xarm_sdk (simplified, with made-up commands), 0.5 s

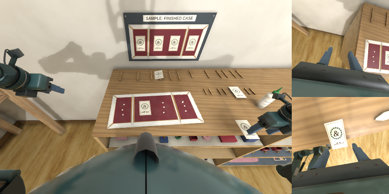R 306 -483 47, 2 0 -100, 0 -100 0, 73. L 422 375 175, 51 1 -86, 1 -100 -1, 50. Base. Head 0 48. Camera 108 0 485, 67 0 -74, 0 -100 0
right.set_servo_cartesian([306.5, -483.4, 47.2, -179.9, -1.2, -0.2])
right.set_gripper_position(561)
left.set_servo_cartesian([422.3, 375.0, 175.0, -179.6, -30.6, 0.1])
left.set_gripper_position(384)
base.move(0.0, 0.0, 0.0)
head.move(0.0, 48.0)

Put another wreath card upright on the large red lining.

right.set_servo_cartesian([304.1, -481.3, 37.7, -179.8, -1.0, -0.1])
left.set_servo_cartesian([422.4, 374.9, 174.9, -179.6, -30.6, 0.1])
base.move(0.0, 0.2, 0.0)
head.move(-0.1, 47.9)
